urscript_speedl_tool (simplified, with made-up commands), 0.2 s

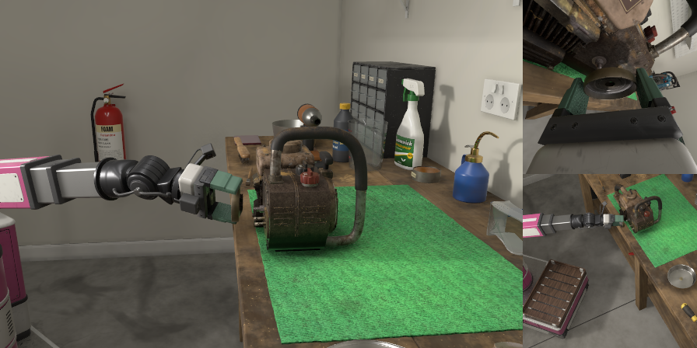R -55 302 864, 95 18 -27, 3 -88 -47, 75. Camera 387, 0 28 96, 100 0 0

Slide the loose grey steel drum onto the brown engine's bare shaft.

speedl(in_tool([0.015, -0.055, 0.046, 0.00, 0.00, 0.00]), a=5)
rq_move(79)
